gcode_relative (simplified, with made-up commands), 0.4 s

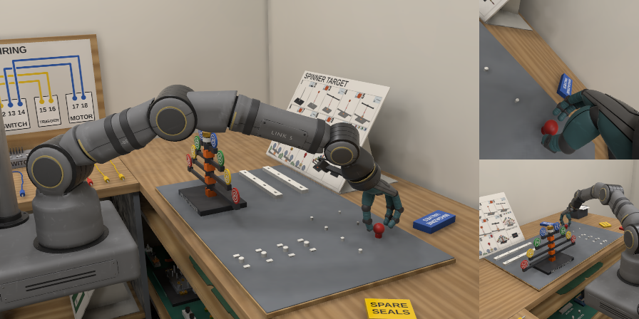R 641 -258 41, 0 0 -100, 100 0 0, 34, tips 13 16 104, 20 62 105, 5 62 105. Base. Camera -5 -1045 487, 38 88 -29, 91 -41 -4

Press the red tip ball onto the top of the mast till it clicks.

G91 G1 X0.0 Y0.2 Z-0.5 A0.0 B0.0 C0.0 S25.6
M100 (thumb) 0.0 3.7 1.3
M100 (index) 0.8 -5.2 0.2
M100 (middle) 0.0 -5.0 0.0
